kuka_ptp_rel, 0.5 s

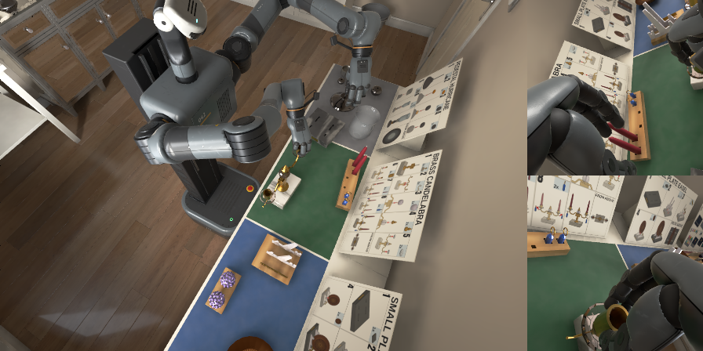R joints 116 17 -94 110 93 -98 159, 416 107 187, 1 -2 -100, 67 -74 3, 21, tips 14 27 123, 25 65 125, 6 65 125, -14 42 56. L joints 77 106 -61 118 128 -64 -32, 500 297 323, 3 5 -100, -50 86 3, 39, tips 17 -19 124, 26 -74 125, 6 -75 125, -13 -40 66. Torso joints 599. Base. Camera 539 -428 996, -21 40 -89, 88 47 0

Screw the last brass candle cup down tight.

R: PTP_REL {A1 0.70, A2 0.06, A3 -0.56, A4 0.44, A5 -0.16, A6 0.79, A7 -0.68}
R: GRIP(6.7)
R: SET_thumb({thumb_x -0.1, thumb_y -1.6, thumb_z 0.4})
L: GRIP(39.3)
